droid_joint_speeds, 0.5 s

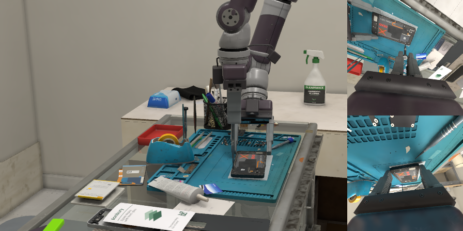R joints -20 43 56 63 76 37 -148, 402 74 25, -8 60 -80, -99 -14 0, 74. L joints 3 21 35 100 1 24 13, 414 205 141, 0 -1 -100, -28 96 -1, 14. Torso joints 915. Base. Camera 121 1414 486, 33 -91 -26, -94 -33 -3

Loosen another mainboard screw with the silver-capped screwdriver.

[0.00, 0.00, 0.00, 0.00, 0.00, 0.00, 0.00, 0.28, 0.00, 0.01, -0.01, -0.01, -0.01, 0.03, -2.02, 1.00, 0.000, 0.000, 0.000, 0.000]
